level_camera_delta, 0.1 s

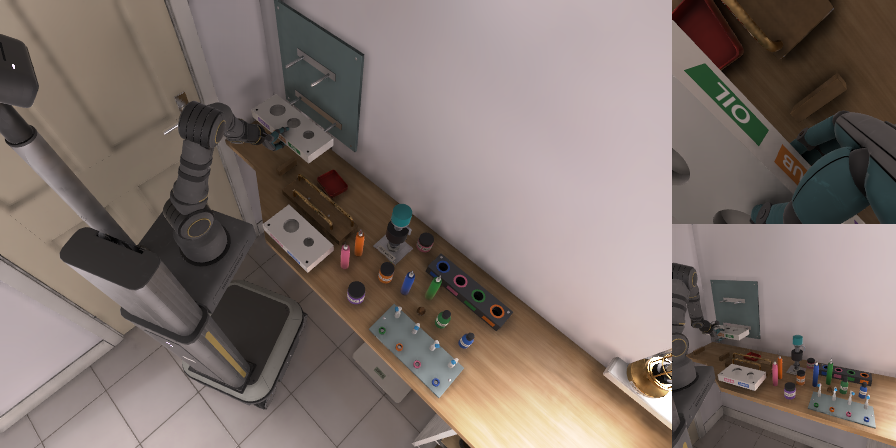R -162 1044 990, 70 14 70, -11 99 -9, 30, tips 12 18 104, 17 61 105, 3 61 105. Base. Camera 1223, 1 86 52, 100 -1 0

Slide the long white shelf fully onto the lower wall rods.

R507499507501500500485t503528490i500479493m501487496 B500500500
